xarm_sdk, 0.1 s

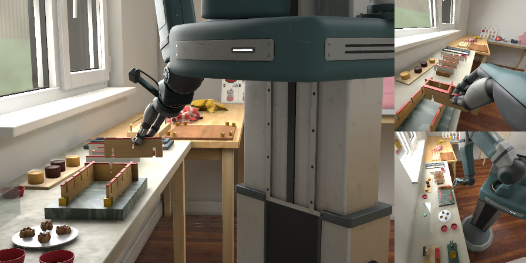R 6 -406 154, 35 -47 -81, -74 -67 7, 1, tips 14 40 124, 21 55 125, 4 56 125. Base. Camera 613 609 356, -60 -79 -16, -80 61 -1
arm.set_servo_cartesian([6.2, -406.3, 153.9, 175.3, -35.3, -45.4])
arm.set_gripper_position(8)
arm.move_thumb(14.5, 39.6, 124.3)
arm.move_index(20.6, 55.2, 125.4)
arm.move_middle(3.7, 55.7, 125.5)
base.move(0.0, 0.0, 0.0)

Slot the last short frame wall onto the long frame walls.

arm.set_servo_cartesian([6.1, -406.0, 153.9, 175.3, -35.3, -45.4])
arm.set_gripper_position(0)
arm.move_thumb(15.2, 55.5, 118.4)
arm.move_index(20.0, 44.5, 121.3)
arm.move_middle(4.4, 49.7, 122.5)
base.move(49.8, 0.7, 1.8)
